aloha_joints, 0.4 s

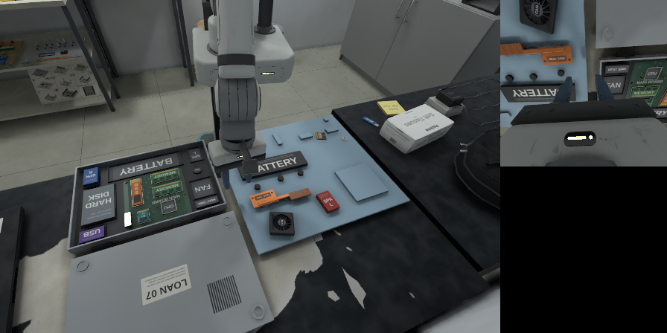R joints 5 42 105 0 33 -17, 589 -48 70, 1 -1 -100, 21 -98 1, 44. Torso joints 486. Base. Camera 942 -93 536, -64 13 -76, 17 99 3
[0.088, 0.725, 1.830, -0.008, 0.580, -0.296, 0.40, 0.486, 0.000, 0.000, 0.000]

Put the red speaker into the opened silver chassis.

[-0.087, 0.772, 1.725, 0.006, 0.641, -0.142, 0.40, 0.486, 0.000, 0.000, -0.001]
